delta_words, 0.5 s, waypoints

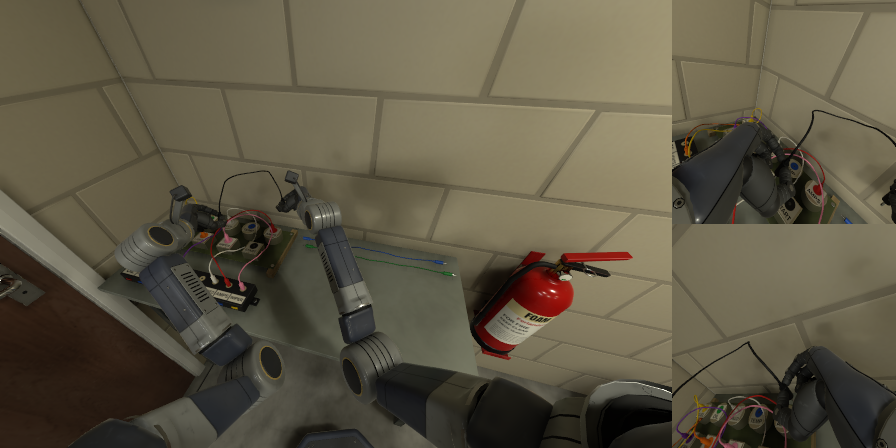R -167 402 555, -82 48 31, 34 -2 94, 1, tips 18 35 105, 19 57 107, 6 45 65, -10 42 58, -22 42 52. L -318 401 484, 47 61 63, 76 8 -65, 2, tips 17 -34 106, 19 -57 108, 7 -45 64, -10 -42 57, -22 -41 52. Base. Camera 624, 0 66 75, 100 0 0

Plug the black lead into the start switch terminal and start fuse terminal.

R down 1 away 1 tipaway 0 close 1t501502500i501496498m500500500r500499500l500500500 L down 1 away 1 close 2t500498499i501503498m500500500r500500500l500500500 B532452627
